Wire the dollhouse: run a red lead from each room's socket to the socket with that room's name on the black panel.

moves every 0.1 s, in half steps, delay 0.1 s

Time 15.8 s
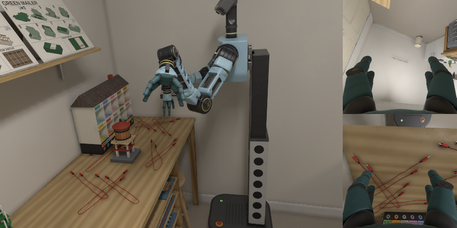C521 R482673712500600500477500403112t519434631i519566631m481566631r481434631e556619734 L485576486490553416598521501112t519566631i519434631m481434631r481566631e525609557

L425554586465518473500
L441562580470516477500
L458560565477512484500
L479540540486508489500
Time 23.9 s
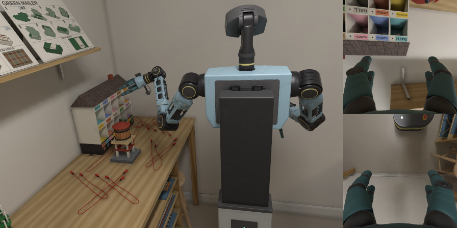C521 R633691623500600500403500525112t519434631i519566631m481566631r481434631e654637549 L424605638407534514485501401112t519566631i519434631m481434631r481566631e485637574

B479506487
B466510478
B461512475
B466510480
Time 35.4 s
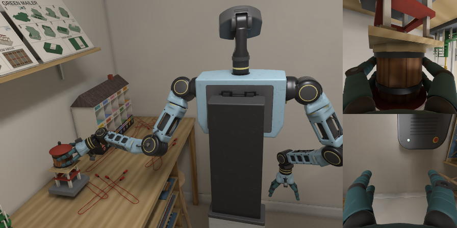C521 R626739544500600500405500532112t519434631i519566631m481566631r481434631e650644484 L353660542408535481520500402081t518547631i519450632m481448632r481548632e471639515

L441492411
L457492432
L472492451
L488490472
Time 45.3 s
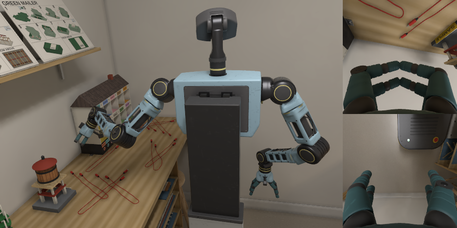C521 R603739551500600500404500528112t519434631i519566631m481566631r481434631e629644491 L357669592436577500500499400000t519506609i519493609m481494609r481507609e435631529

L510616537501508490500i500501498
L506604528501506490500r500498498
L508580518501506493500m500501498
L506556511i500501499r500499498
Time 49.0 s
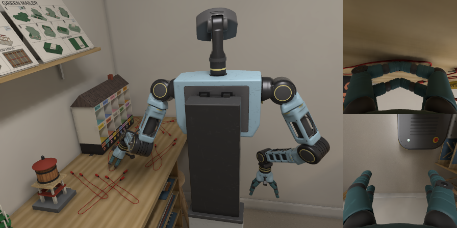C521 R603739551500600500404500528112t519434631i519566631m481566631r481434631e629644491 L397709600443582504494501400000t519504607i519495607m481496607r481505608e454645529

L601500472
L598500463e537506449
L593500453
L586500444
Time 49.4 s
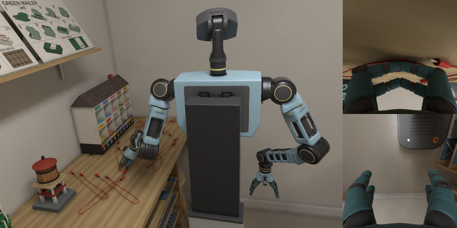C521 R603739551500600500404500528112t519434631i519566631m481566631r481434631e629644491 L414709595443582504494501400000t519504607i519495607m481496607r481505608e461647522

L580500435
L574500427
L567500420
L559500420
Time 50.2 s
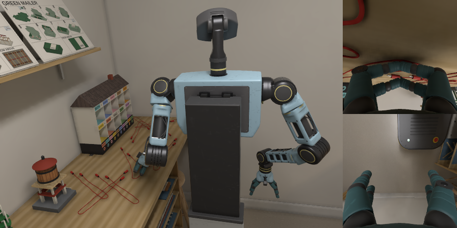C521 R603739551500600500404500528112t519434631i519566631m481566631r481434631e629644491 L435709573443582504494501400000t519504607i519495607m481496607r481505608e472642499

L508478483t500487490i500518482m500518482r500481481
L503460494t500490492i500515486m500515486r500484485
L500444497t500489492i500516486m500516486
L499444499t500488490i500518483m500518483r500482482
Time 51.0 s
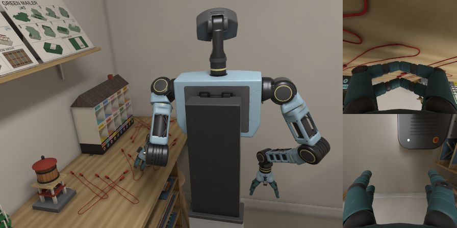C521 R603739551500600500404500528112t519434631i519566631m481566631r481434631e629644491 L437699570443582504494500400000t519504607i519495608m481496608r481505608e474638494

Lt500491491i500514485m500514485r500485485
Lt500494494i500510490m500510490r500490490
Lt500497497i500506494m500506494r500494494
Lt500501499i500501498m500501498r500499497
L497502500t500503501i500498500m500498500r500502500
Li500498500m500498500
Lm500498500r500501500
Lt500498498i500504497m500503497r500496497
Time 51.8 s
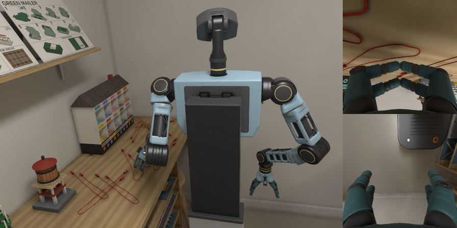C521 R603739551500600500404500528112t519434631i519566631m481566631r481434631e629644491 L436700570443582504494500400000t519507608i519492608m481493608r481508608e473638494

Lt500491492i500513488m500513488r500487488
Lt500486486i500519478m500519478r500481478
Lt500488488i500517481m500516481r500484481
Lt500492493i500512488m500512487r500488487 B503500500
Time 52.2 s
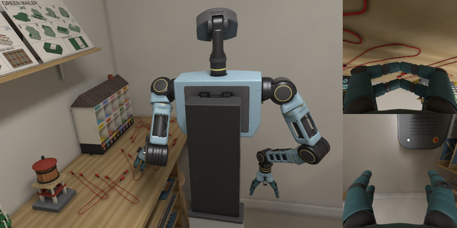C521 R603739551500600500404500528112t519434631i519566631m481566631r481434631e629644491 L436700570443582504494500400000t519505605i519495604m481496605r481505605e473638494

Lt500496496i500508493m500507493r500492492 B510500500
Lt500499499i500503497m500503497r500497496 B518500500
Lt500502501i500499500m500499500r500501500 B525500500
Lt500504503i500494503m500494503r500506503 B531500501
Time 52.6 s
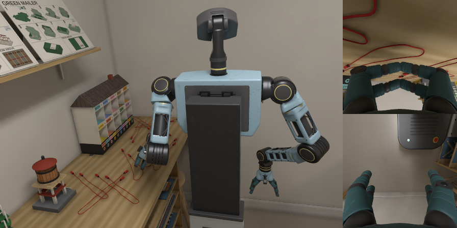C521 R604739555500600500404500528112t519434631i519566631m481566631r481434631e630644495 L437700574443582504494501400000t519506605i519495604m481495605r481506605e474638497

B538500501
Lt500505503i500495504m500494504r500506504 B544500501
Lt500502502 B550500500
Lt500500501m500498502r500501502 B555500500
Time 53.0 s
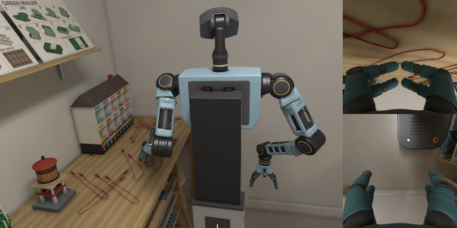C521 R609739571500600500404500528112t519434631i519566631m481566631r481434631e634644509 L442700590443582504494501400005t519511609i519489608m481489608r481511608e478638511

Li500501501m500500501 B560501500
Lt500498500m500502500r500498500 B563501501
Lt500497500i500503500r500497500 B566501501
Lt500498498i500503497m500503497r500497497 B568500501
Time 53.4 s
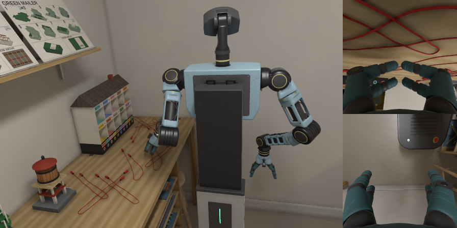C521 R615739595500600500404500527112t519434631i519566631m481566631r481434631e641644532 L448700613443582503495500400004t519509609i519490609m481489609r481511609e485638534

Lt500492492i500513488m500513488r500487488 B570500501
Lt500497500i500503500m500503500r500497500 B571500501
Lm500501503r500498503 B571500501
Li500500504m500500504r500500504 B570500500
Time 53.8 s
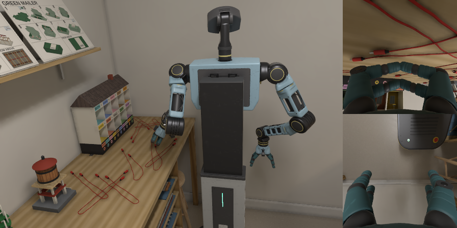C521 R623739622500600500404500527112t519434631i519566631m481566631r481434631e648644560 L456700641443582503495500400000t519506607i519494606m481494606r481506606e492638561

Lt500501500i500499500m500499501r500501500 B568500501
Lt500499499i500501499m500501499r500499499 B566501501
Li500502498 B563501501
Lt500496497i500506496m500506496r500494496 B559500500
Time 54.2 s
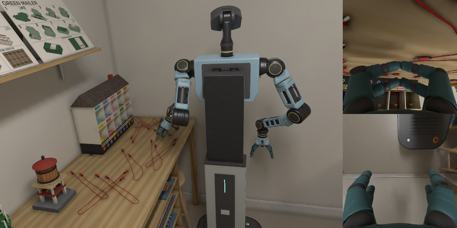C521 R630739650500600500404500527112t519434631i519566631m481566631r481434631e656644587 L463700668443582503495500400000t519507609i519493608m481493608r481507608e500638588

Lt500493495i500510493m500510493r500490493 B555500500
Lt500497498i500505497m500505497r500495497 B550500501
Lt500500499i500501500m500500501r500500499 B544500501
Lt500501500i500499500m500499500r500501500 B537500501
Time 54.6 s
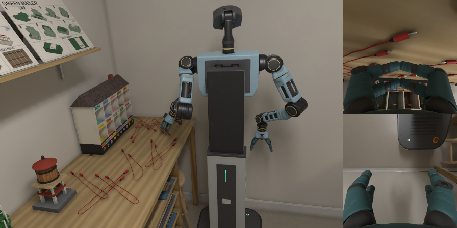C521 R636739671500600500404500527112t519434631i519566631m481566631r481434631e662644609 L469700689443582503495500400000t519505608i519494608m481494608r481506608e506638610

B531500500
Li500500499 B524500500
Lm500501499r500499499 B517500500
B510500500
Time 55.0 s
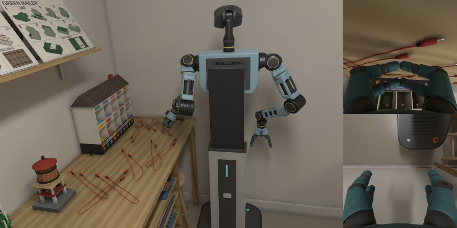C521 R639739682500600500404500527112t519434631i519566631m481566631r481434631e666644622 L472700700443582503495500400000t519507609i519493608m481493608r481507608e510638623

Lt500499499r500498499
Li500501499
hold
Li500502500m500502500
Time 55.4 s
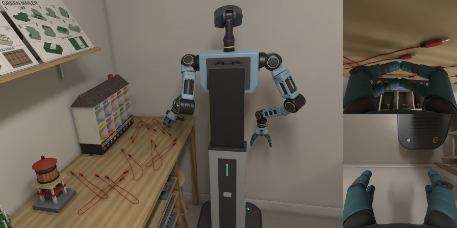C521 R639739684500600500404500527112t519434631i519566631m481566631r481434631e666644624 L472700701443582503495500400000t519507608i519493608m481493608r481506608e510638625

Lt500499500
hold
hold
hold
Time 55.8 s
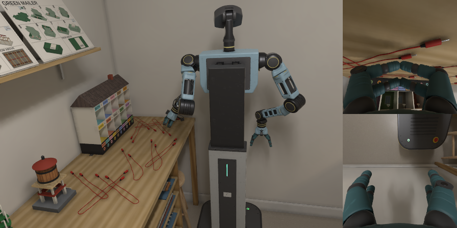C521 R639739684500600500404500527112t519434631i519566631m481566631r481434631e666644624 L472700701443582503495500400000t519507609i519493608m481493609r481507608e510638625

L490494496500492500500
L477490492500482503500t500501500i500499500m500499500r500501500
L459482488500470506500t500508500i500493500m500493500r500507500
L442478483499462507500t500512500i500488500m500489500r500511500
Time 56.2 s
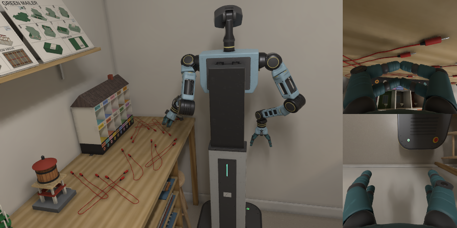C521 R639739684500600500404500527112t519434631i519566631m481566631r481434631e666644624 L470699701442582500501500400000t519507609i519493609m481493609r481507608e511639626

L426474480499458507500t500511500m500489500r500510500
L413472476499456507500
L404472473497454509500t500502500
L399472473497454509500
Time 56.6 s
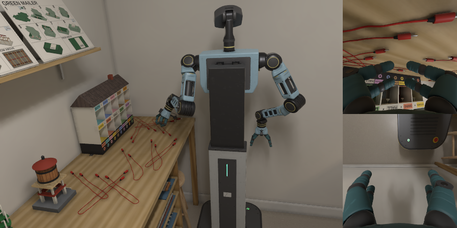C521 R639739684500600500404500527112t519434631i519566631m481566631r481434631e666644624 L458694697441579486524500403021t519519609i519482609m481482609r481517609e510642631

L395476475497454509500
L392478475496454507500
L392482475496454507500
L393486473496454507500
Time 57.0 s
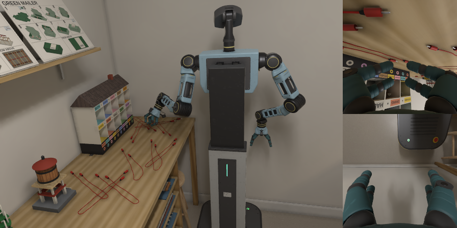C521 R639739684500600500404500527112t519434631i519566631m481566631r481434631e666644624 L441691692444576468549500413021t519519609i519481609m481481609r481518609e505645639

L396494473496454507500
L400500475493456507500
L409510477493456507500
L416516481493456507500
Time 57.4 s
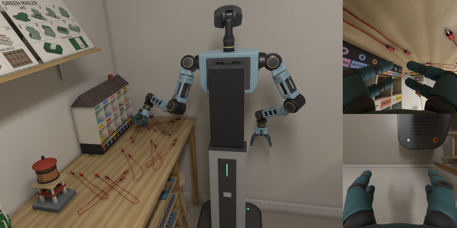C521 R639739684500600500404500527112t519434631i519566631m481566631r481434631e666644624 L424690687452573452570499429021t519519609i519481609m481481609r481518609e496646651

L430524484495460506500
L446526487496464504500
L463524490497474503500
L477518492497482503500
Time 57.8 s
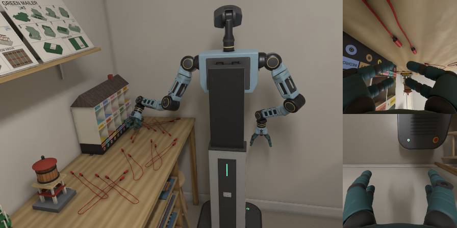C521 R639739684500600500404500527112t519434631i519566631m481566631r481434631e666644624 L412694685463570440585499447021t519519609i519481609m481481609r481518609e487643663

L489512495499490501500
hold
L501500499
L501498499501500501500
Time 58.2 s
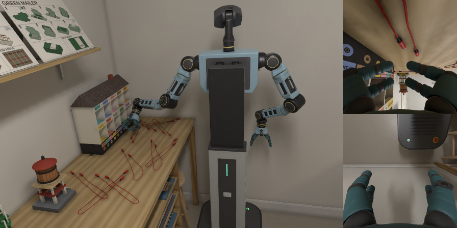C521 R639739684500600500404500527112t519434631i519566631m481566631r481434631e666644624 L410696684466570436588499453021t519519609i519481609m481481609r481518609e484642669

hold
hold
L503528500
L503556503
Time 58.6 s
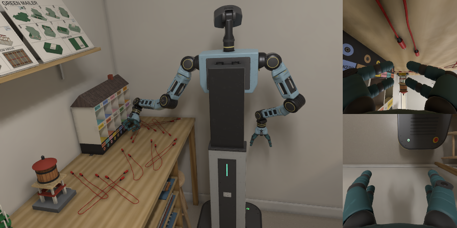C521 R639739684500600500404500527112t519434631i519566631m481566631r481434631e666644624 L410696684466570437588500453021t519519609i519481609m481481609r481518609e484642669

L503570503
L503562503
L501544501501500501500
L501528501
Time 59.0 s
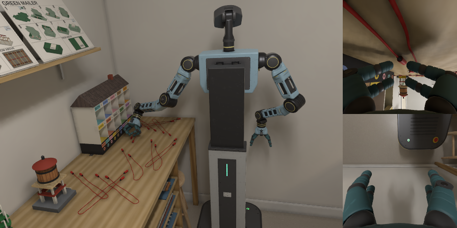C521 R639739684500600500404500527112t519434631i519566631m481566631r481434631e666644624 L410707685466569436588500453021t519519609i519481609m481481609r481518609e484641673

L501514499
Li500500501
hold
hold
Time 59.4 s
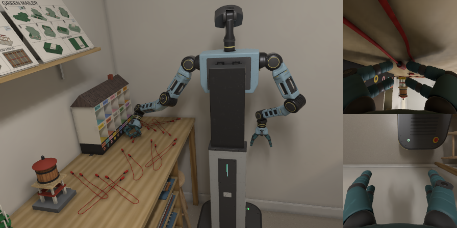C521 R640739684500600500404500527112t519434631i519566631m481566631r481434631e666644624 L411708684466570437588501453021t519518608i519481608m481481609r481518609e483640675

L500506500t500501502
L500502500t500496501i500504501m500505500r500496500
hold
L500502500i500505500r500496500
L501502499t500495500i500505500m500505500r500496500
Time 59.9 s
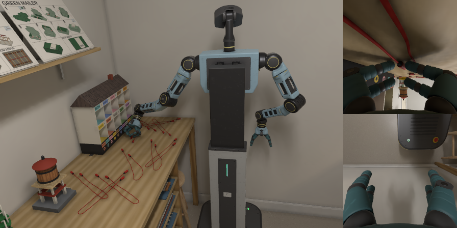C521 R639739684500600500404500527112t519434631i519566631m481566631r481434631e666644624 L410708685466570437588500453015t519515609i519484609m481485609r481515609e484641674

Li500505500m500505500r500496500
Lt500496500i500505500m500505500r500496500
Lt500496501i500504501m500505501r500496501
Lt500501501i500499501m500505501r500496501
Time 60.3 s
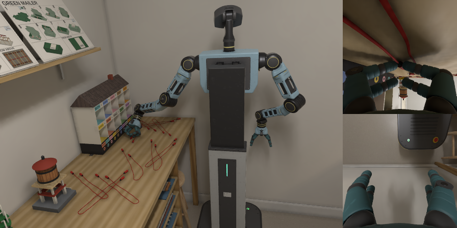C521 R639739684500600500404500527112t519434631i519566631m481566631r481434631e666644624 L411708685466570437588501453006t519511608i519489609m481490609r481511608e484641674

Lm500505500r500495500
Lt500502500i500498500m500504500r500495500
Lt500498499i500503499m500502498r500498498
Lt500496498i500506497m500505495r500496496
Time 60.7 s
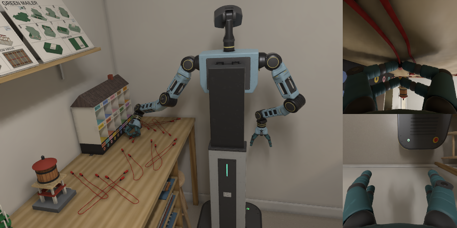C521 R639739684500600500404500527112t519434631i519566631m481566631r481434631e666644624 L410708685466570437588501453005t518511608i519489608m481494610r481507610e484641674

Lt500493496i500510494m500508492r500493492
hold
L501498499r500493495
L501492499
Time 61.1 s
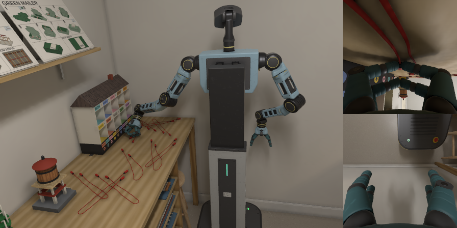C521 R639739684500600500404500527112t519434631i519566631m481566631r481434631e666644624 L410708685466570437588501453002t518509608i519491608m481495607r481506607e484641674

L501482499m500507495
L501468499t500496498i500506496m500504497r500496497
L503458497t500498499i500504498m500502499r500498499
L501452496
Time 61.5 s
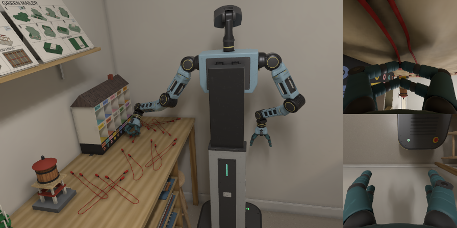C521 R639739684500600500404500527112t519434631i519566631m481566631r481434631e666644624 L410705685466570437588500453002t518509608i519491608m481495607r481506607e484641673

L501452496
L500466497t500497498i500505497m500504497r500496498
L501480499t500496498i500506496m500505496r500495497
Lt500497498i500505496m500504497r500496497
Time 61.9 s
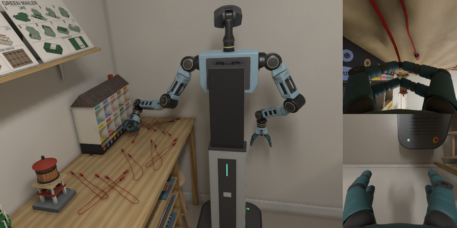C521 R639739684500600500404500527112t519434631i519566631m481566631r481434631e666644624 L411698685466570437588500453002t518509608i519491608m481494608r481507608e485642670

Lt500498499i500504498m500503499r500498499
hold
Lm500503498
Lr500498498
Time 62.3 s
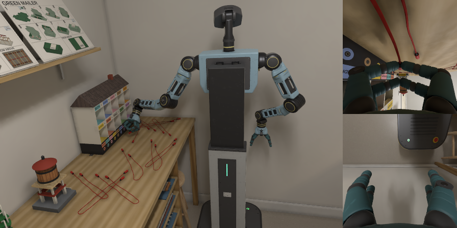C521 R639739684500600500404500527112t519434631i519566631m481566631r481434631e666644624 L411698685466570437588500453002t519509609i519491609m481494609r481507608e485642670

hold
L503498497
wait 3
L501494501500508500500t500496498i500505496m500504497r500496497
L502490507500518500500t500494496i500508494m500507495r500493495
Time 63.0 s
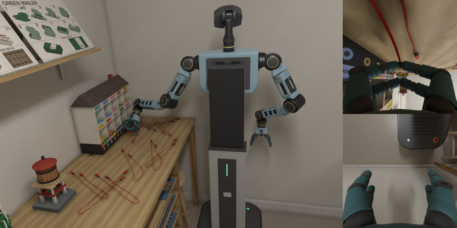C521 R639739684500600500404500527112t519434631i519566631m481566631r481434631e666644624 L411698684466570437588500453002t519509609i519491609m481495608r481507608e485642669

L503482517500532500500t500493495i500510492m500509493r500491493
L505476524500542500500r500491494
L511474529499546501500
L512472534499548501500
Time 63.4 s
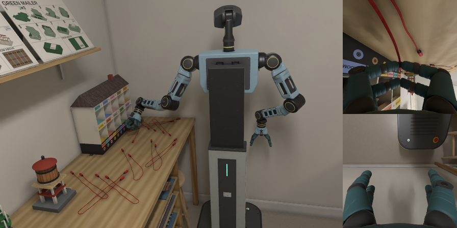C521 R639739684500600500404500527112t519434631i519566631m481566631r481434631e666644624 L411695688455570444578500438002t519509609i519491609m481495608r481506607e487643665

L514474538500548500500t500492494i500512490m500510492r500490492
L514474541500550500500t500490492i500514488m500512489r500488490e506496450
L514474543500550500500t500489491i500516486m500514487r500486488e501492452
L517476543500550500500t500490492i500514488m500512489r500488490
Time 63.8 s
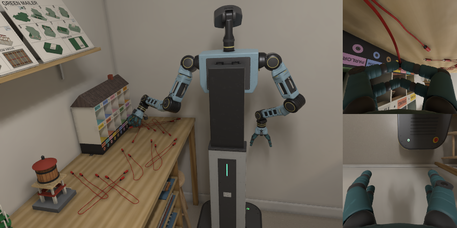C521 R639739684500600500404500527112t519434631i519566631m481566631r481434631e666644624 L412691695441569458558500418002t519509609i519491609m481496608r481506607e489644657

L517478546500550500500t500489491i500516486m500514488r500487488
L517482546500550500500t500488489i500518483m500515485r500485486
L516484548500548500500t500489491i500516486m500514488r500487488
L514488546500548500500t500490492i500514488m500512490r500488490
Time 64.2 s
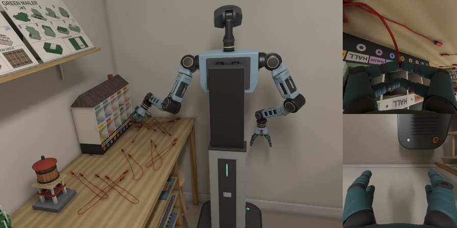C521 R639739684500600500404500527112t519434631i519566631m481566631r481434631e666644624 L415687703432569477532500405002t519509609i519491609m481496607r481505607e489642650

L511492546500548500500t500491493m500511491r500489491
L510496545500550500500t500493495i500510492m500508494r500492494
L506500544500550500500i500511491m500509492r500491493
L503504541500550500500
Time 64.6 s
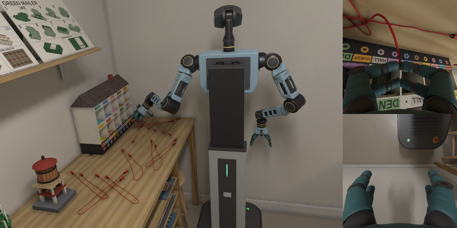C521 R639739684500600500404500527112t519434631i519566631m481566631r481434631e666644624 L416686711428569496505499400002t519509609i519491609m481495608r481506608e488640645

L500508535500546500500t500491493i500513489m500511490r500489491
L499512530501540499500t500490492i500515487m500513488r500487489
L498512520501530499500t500488491i500517485m500515486r500486487
L498508514503522500500t500487489i500519482m500516484r500484485
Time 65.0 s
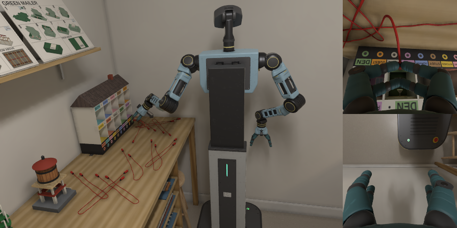C521 R639739684500600500404500527112t519434631i519566631m481566631r481434631e666644624 L416688718429569514480499402002t519509609i519491609m481496608r481506607e485637641

L499504507t500490491i500516486m500513488r500487488
L500502503500506500500t500492494i500512490m500509492r500491492
L500500500500502500500t500493495i500510492m500508494r500492494
hold
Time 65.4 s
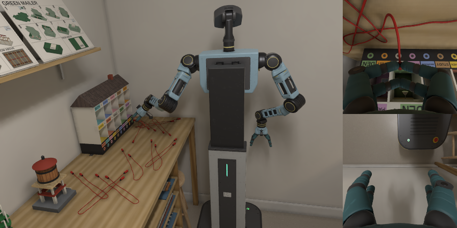C521 R639739684500600500404500527112t519434631i519566631m481566631r481434631e666644624 L416689719431569520473500404002t519509609i519491609m481496608r481506607e484635640

hold
hold
L493520502499502499500
L483542506
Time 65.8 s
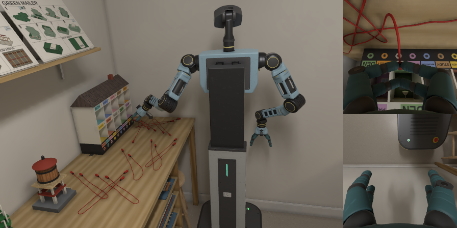C521 R639739684500600500404500527112t519434631i519566631m481566631r481434631e666644624 L416689719431569520472500404002t519509609i519491609m481495608r481506608e484635640

L472558512500504497500
L465558517500504497500t500492494i500513490m500510491r500490492
L464546515500504497500t500490493i500515488m500512489r500488490
L465534514500502497500t500489491i500516485m500514486r500486487
